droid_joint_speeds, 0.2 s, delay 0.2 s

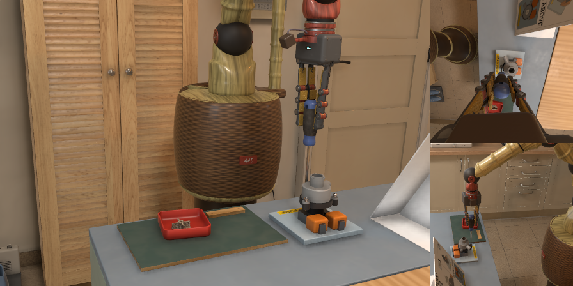R joints 4 19 23 86 0 53 -104, 636 -39 240, -1 0 -100, 98 18 -1, 30. Torso joints 257. Base. Camera 1520 -568 445, -91 32 -26, 32 95 2

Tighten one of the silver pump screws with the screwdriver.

[0.01, 0.02, 0.00, -0.03, 0.01, 0.01, 2.08, 0.84, 0.000, 0.000, 0.000, 0.00]
